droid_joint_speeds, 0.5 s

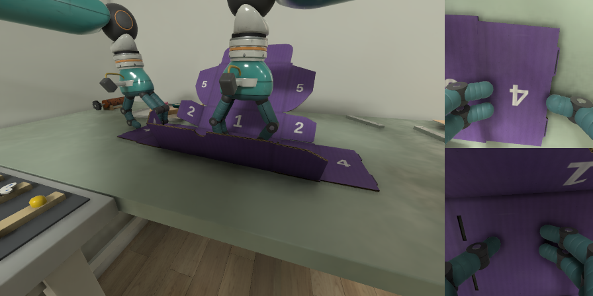R joints 110 28 -78 83 88 -85 -1, 497 53 818, 1 1 -100, 19 98 1, 42, tips 0 -29 144, 12 31 146, -12 30 146. L joints 88 72 -64 83 93 -82 -69, 568 317 807, -1 -10 -99, 18 98 -10, 52, tips 0 36 132, 12 -33 132, -12 -33 132. Torso joints 395. Base. Head 13 25. Camera 186 21 953, 88 20 -42, 23 -97 0

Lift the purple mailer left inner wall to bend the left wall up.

[0.00, 0.00, 0.00, 0.00, 0.00, 0.00, 0.00, 0.62, 0.000, 0.000, 0.000, 0.000, 0.000, 0.000, 0.000, 0.000, 0.000, 0.09, 0.01, 0.04, 0.07, 0.03, -0.11, 0.09, 0.69, 0.000, -0.005, -0.001, 0.000, 0.000, 0.000, 0.000, 0.000, 0.000, 0.000, 0.000, 0.000, 0.000, 0.00, 0.00]
